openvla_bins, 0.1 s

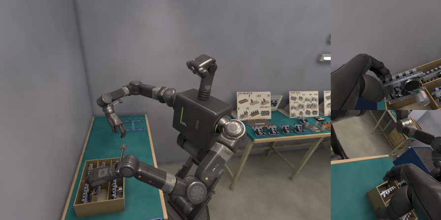R -293 146 1044, -3 90 44, 74 32 -60, 64, tips 15 8 124, 23 86 125, 7 87 126, -10 40 66, -22 39 60. L -325 331 774, -40 65 64, 90 16 41, 10, tips 15 -34 124, 24 -58 125, 5 -62 125, -10 -42 56, -22 -42 51. Base. Camera 1686, 8 -86 -50

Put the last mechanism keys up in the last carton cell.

128 128 128 128 128 128 169 128 128 128 128 128 128 128 128 128 128 128 128 128 128 128 128 130 130 129 128 128 0 128 128 128 128 128 128 128 128 128 128 128 128 128 128 128 128 128 128
